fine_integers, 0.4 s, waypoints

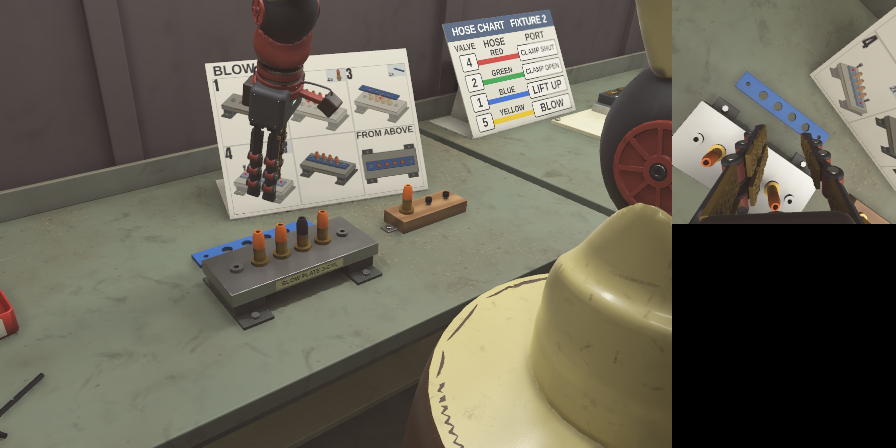R 612 -234 1009, 27 -10 -96, 31 -93 19, 42. Base. Camera 34 384 1392, 51 -71 -49, -81 -58 0
61153,-23366,100936,29225,5137,3763,4235,0,0,0

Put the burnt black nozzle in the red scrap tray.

54064,-21702,103927,30005,-3180,4930,4236,63,-103,2
